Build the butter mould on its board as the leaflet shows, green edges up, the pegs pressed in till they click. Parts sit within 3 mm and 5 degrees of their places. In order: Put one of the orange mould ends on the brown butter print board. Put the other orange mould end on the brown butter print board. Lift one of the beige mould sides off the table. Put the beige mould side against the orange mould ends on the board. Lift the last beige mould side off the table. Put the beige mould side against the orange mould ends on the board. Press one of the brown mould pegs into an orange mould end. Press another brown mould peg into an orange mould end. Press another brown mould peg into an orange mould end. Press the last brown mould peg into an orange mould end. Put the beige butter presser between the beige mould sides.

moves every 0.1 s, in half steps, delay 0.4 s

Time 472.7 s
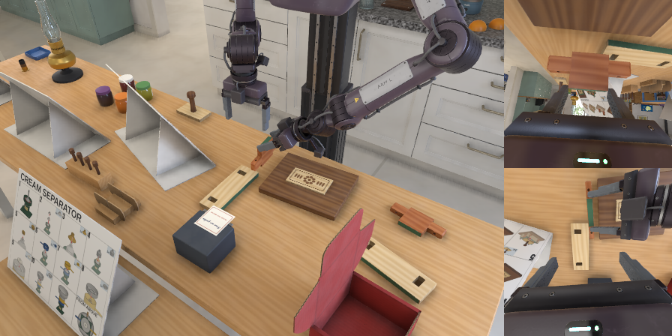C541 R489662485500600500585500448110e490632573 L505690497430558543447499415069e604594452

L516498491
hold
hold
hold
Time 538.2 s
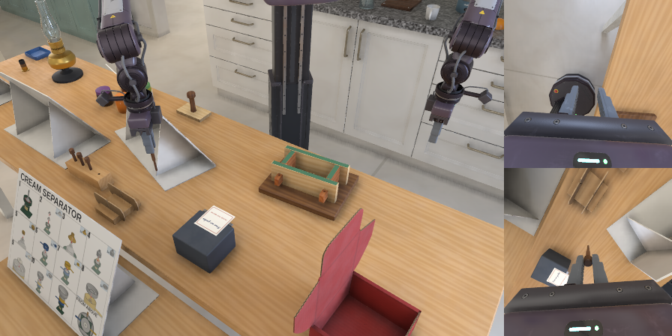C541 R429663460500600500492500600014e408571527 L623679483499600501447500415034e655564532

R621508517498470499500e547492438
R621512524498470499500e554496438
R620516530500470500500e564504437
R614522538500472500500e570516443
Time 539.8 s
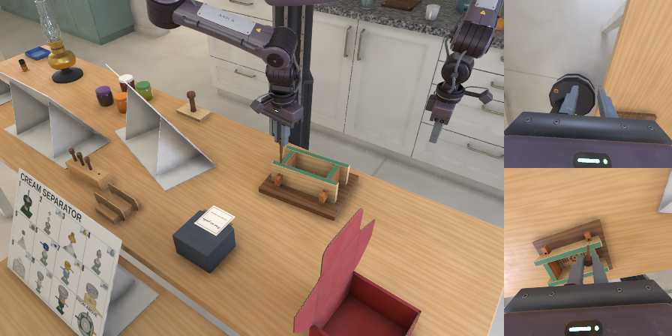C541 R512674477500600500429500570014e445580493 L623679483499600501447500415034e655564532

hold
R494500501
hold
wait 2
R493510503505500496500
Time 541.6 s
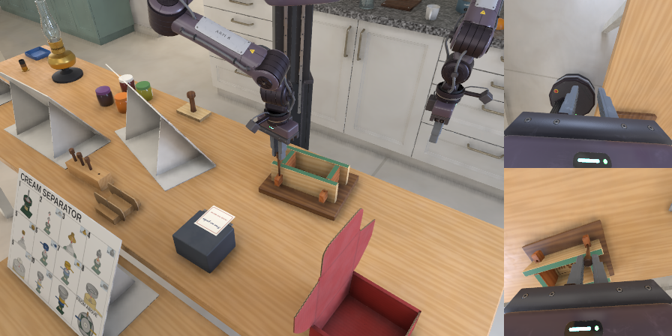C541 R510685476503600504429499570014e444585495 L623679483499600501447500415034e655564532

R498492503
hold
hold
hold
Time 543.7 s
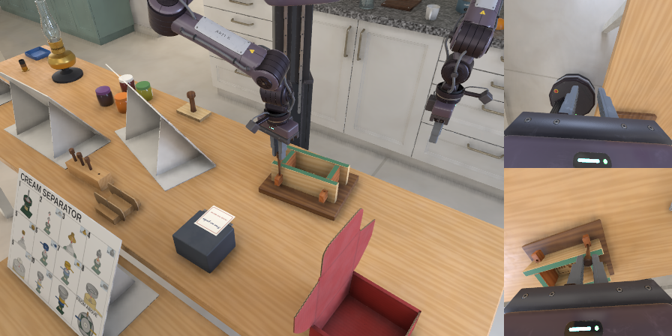C541 R511685476504600505429499570014e444585495 L623679483499600501447500415034e655564532

hold
hold
hold
R499510502497500501500
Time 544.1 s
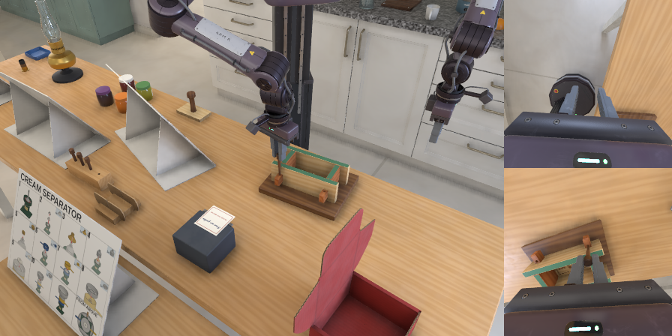C541 R511686476504600505429499570014e445585495 L623679483499600501447500415034e655564532

R499520504496500502500e512504496
R500522507495500504500
R501522506492500504500
R500526507
R498526503
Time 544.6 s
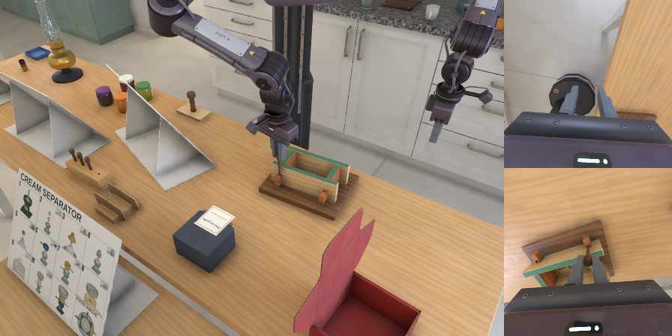C541 R510687476504600504429500570014e445586495 L623679483499600501447500415034e655564532

R497530505
R496530507
R497520505
L499498502
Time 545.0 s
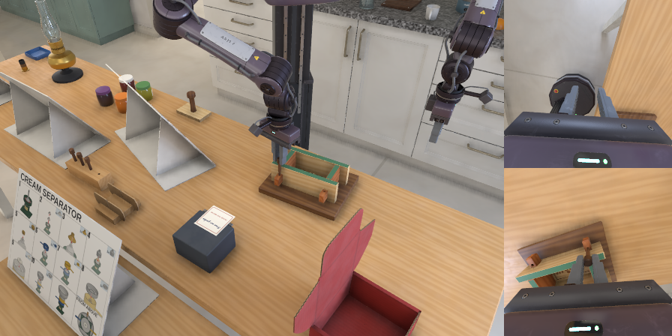C541 R511691477501600500429501570014e447587495 L623679483499600501447500415034e655564532

hold
hold
hold
R497504505
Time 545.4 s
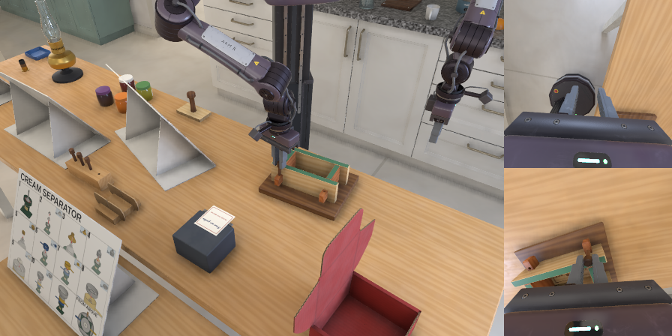C541 R511695477501600500429501570014e448589495 L623679483499600501447500415034e655564532

R498500503500500500526
hold
hold
R498500503
hold
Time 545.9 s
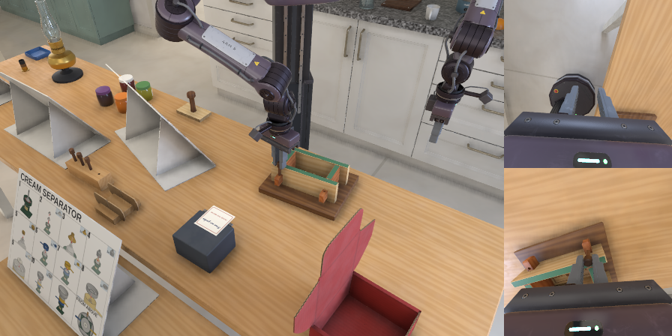C541 R511695477501600500429501570014e448589495 L623679483499600501447500415034e655564532

hold
hold
hold
hold
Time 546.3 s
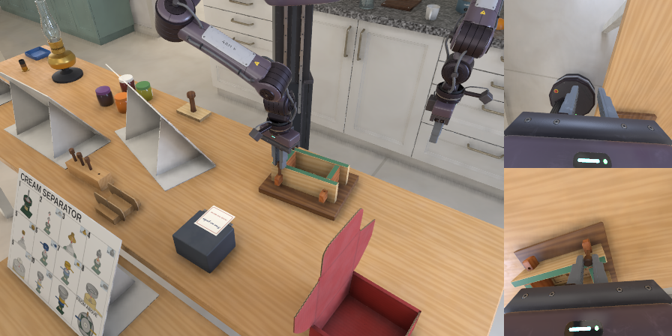C541 R511695477501600500429501570014e448589495 L623679483499600501447500415034e655564532

hold
R499496502
R499482502
R494466498
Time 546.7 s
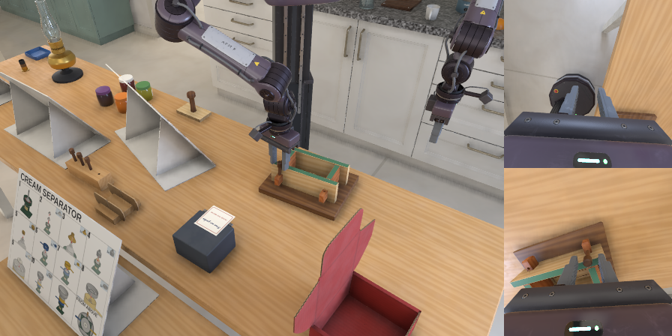C541 R511695477501600500429501570040e448589495 L623679483499600501447500415034e655564532

R473452489500494500500
R448442480500488500500
R422446469500482500500
R400456462500478500500
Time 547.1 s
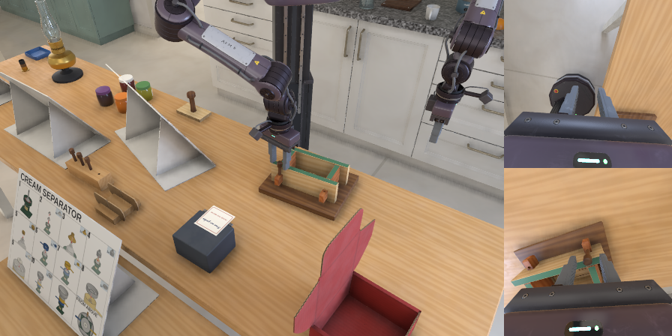C541 R511692477501600500429501570040e447587495 L623679483499600501447500415034e655564532

R390464462500474500500e438454528
R387468467500472500500e443456531
R386474476500470500500e445464538
R384476482500466500500e450470541
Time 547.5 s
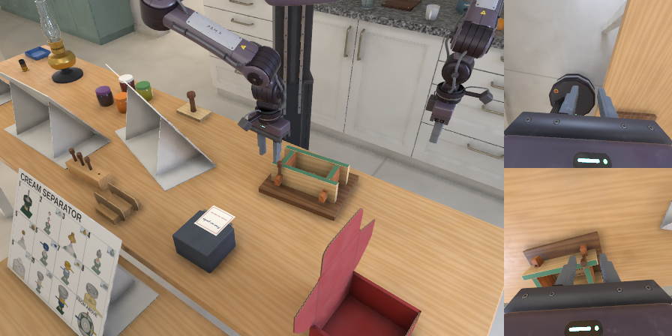C541 R501682472501600500423501564040e438581497 L623679483499600501447500415034e655564532

R381480487500466500500e453470545
R380484492500466500500
R380488496499464502500
R380488499499462502500
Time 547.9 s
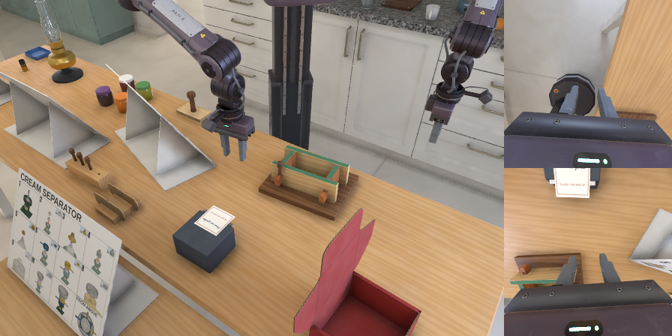C541 R476675465501600500412501547040e424571505 L623679483499600501447500415034e655564532

R381492505500462500500
R381494509500462500500
R380498513499460502500
R382500517499460502500
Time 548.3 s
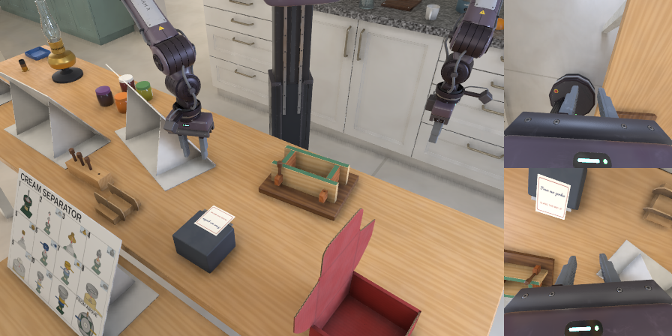C541 R450672463501600500402501522040e414565516 L623679483499600501447500415034e655564532

R382502522500460500500
R384506526500458500500
R385512531499458502500
R389514536499458502500e498496506
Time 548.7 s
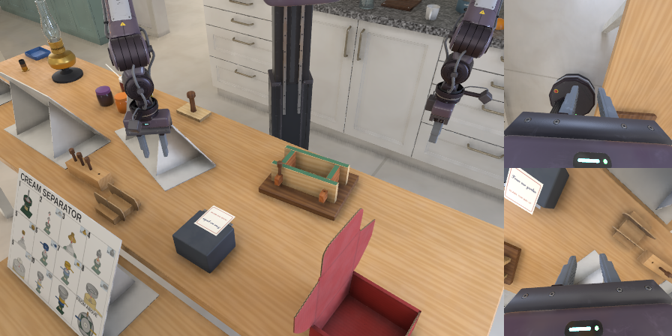C541 R423671464501600500400501492040e408563526 L623679483499600501447500415034e655564532

R392518543499458502500
R397522549499458502500
R405530562500460500500
R413536569500462500500
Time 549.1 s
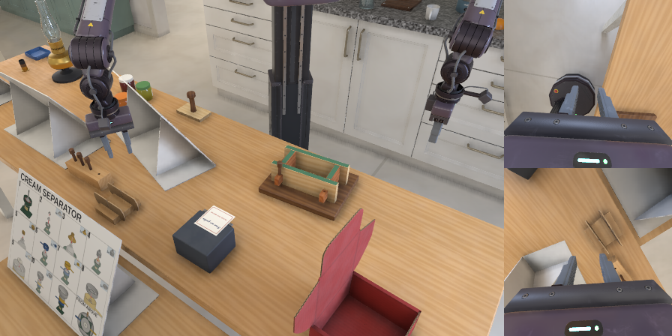C541 R397672469501600500407501462040e405563532 L623679483499600501447500415034e655564532

R430540571499466502500
R447540568499470502500
R467528553499480502500
R483516532500488500500
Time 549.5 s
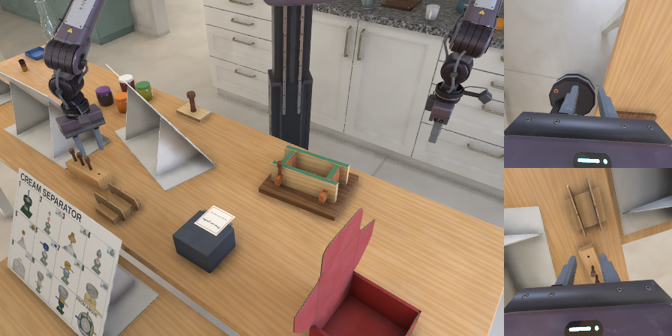C541 R374678480501600500424501435040e405564533 L623679483499600501447500415034e655564532

R494506516
hold
R502498501
hold
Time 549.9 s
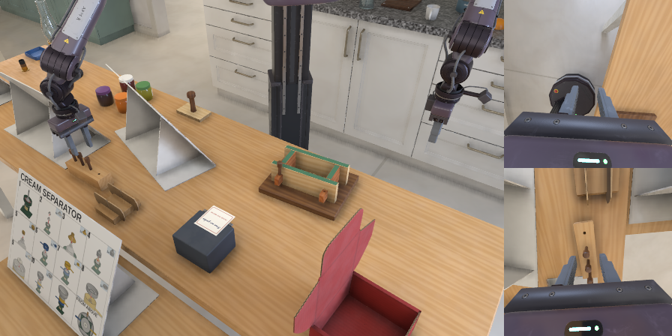C541 R361687494500600500440500420040e405567535 L623679483499600501447500415034e655564532

hold
hold
hold
R505496503
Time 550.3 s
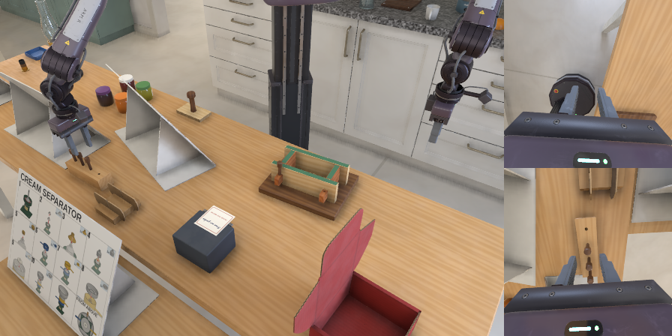C541 R360688495501600500441501419040e405568534 L623679483499600501447500415034e655564532

R507496504
hold
hold
hold
R502508501
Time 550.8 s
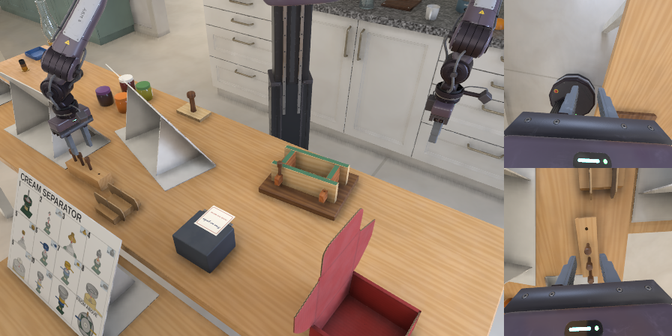C541 R360688496500600500441501419040e405568535 L623679483499600501447500415034e655564532

R503520499499500502500
R504534501
R503540502
R503536502
R503526502
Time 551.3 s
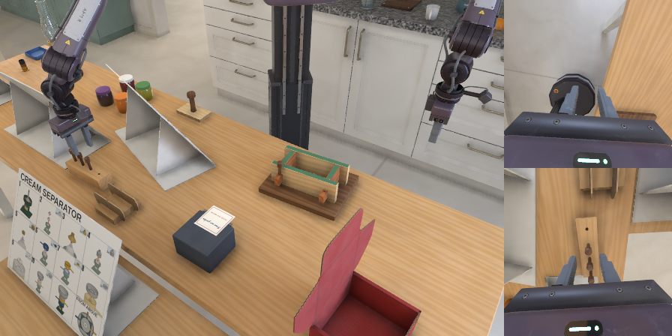C541 R361688496500600500441500419040e405568534 L623679483499600501447500415034e655564532

R502512504
R501502503
hold
R503498502500500500460
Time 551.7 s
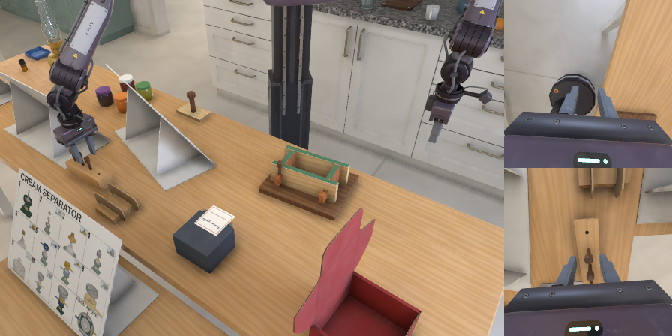C541 R361697496500600500441500419040e408575531 L623679483499600501447500415034e655564532

hold
R502496501
R502496501
hold
